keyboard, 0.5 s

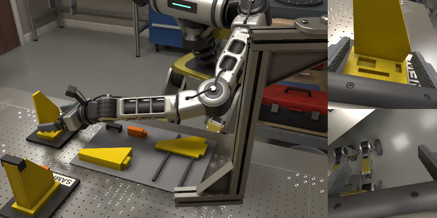R -332 303 1103, 0 100 0, -75 0 66, 110. L -335 566 845, -88 35 34, 36 0 93, 100. Base. Camera 1422, 0 53 84, 100 0 0

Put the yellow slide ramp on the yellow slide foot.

L> d53 r21 s27 k4 l10 x12
